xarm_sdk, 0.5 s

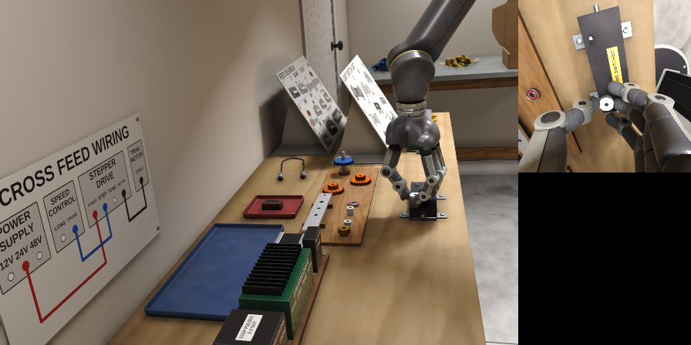R 468 -69 59, 0 0 -100, -99 -14 0, 20, tips 0 -20 176, 30 13 176, 0 24 179, -30 13 177. Base. Camera -36 990 520, 64 -70 -32, -76 -64 -11
arm.set_servo_cartesian([468.0, -68.7, 58.5, 179.7, 0.1, -81.7])
arm.set_gripper_position(112)
arm.move_thumb(0.0, -19.8, 175.5)
arm.move_index(30.3, 13.0, 176.2)
arm.move_middle(0.0, 23.6, 178.8)
arm.move_ring(-30.3, 13.3, 176.9)
base.move(0.0, 0.0, 0.0)

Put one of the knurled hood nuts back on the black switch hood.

arm.set_servo_cartesian([466.0, -69.8, 57.1, 179.8, 0.1, -126.8])
arm.set_gripper_position(27)
arm.move_thumb(0.0, -13.2, 173.5)
arm.move_index(30.3, 12.4, 176.2)
arm.move_middle(0.0, 12.6, 175.8)
arm.move_ring(-30.3, 13.1, 176.9)
base.move(0.1, 0.0, 0.0)
